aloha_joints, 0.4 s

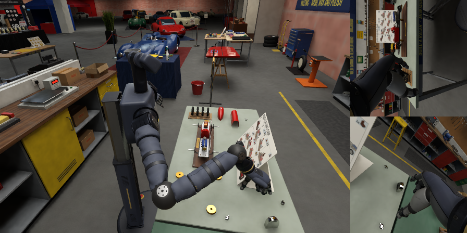R joints 25 69 -14 106 52 -78 39, 527 -466 197, 0 0 -100, 94 -33 0, 68, tips 15 -10 124, 16 103 125, 6 44 74, -10 40 66, -21 39 60. L joints -50 17 84 117 104 -92 -112, 145 536 147, 50 30 -81, -50 87 1, 44, tips 15 -6 125, 15 -87 126, 6 -43 74, -10 -40 66, -21 -40 59. Torso joints 758. Base. Camera 142 -1000 892, 7 87 -49, 99 -10 -3
[-0.880, 0.298, 1.467, 2.050, 1.811, -1.602, -1.961, 0.46, 0.015, -0.006, 0.125, 0.015, -0.087, 0.126, 0.006, -0.043, 0.074, -0.010, -0.040, 0.066, -0.021, -0.040, 0.059, 0.436, 1.211, -0.239, 1.851, 0.899, -1.361, 0.682, 0.71, 0.015, -0.010, 0.124, 0.016, 0.103, 0.125, 0.006, 0.044, 0.074, -0.010, 0.040, 0.066, -0.021, 0.039, 0.060, 0.758, 0.000, 0.000, 0.000]

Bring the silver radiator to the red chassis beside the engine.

[-0.880, 0.298, 1.467, 2.050, 1.811, -1.602, -1.961, 0.46, 0.015, -0.007, 0.125, 0.015, -0.087, 0.126, 0.006, -0.043, 0.074, -0.010, -0.041, 0.065, -0.022, -0.040, 0.059, 0.611, 1.019, -0.370, 1.704, 0.591, -1.572, 0.978, 0.39, 0.015, 0.012, 0.124, 0.016, 0.081, 0.125, 0.006, 0.043, 0.075, -0.010, 0.041, 0.066, -0.021, 0.039, 0.060, 0.758, 0.000, 0.000, 0.001]
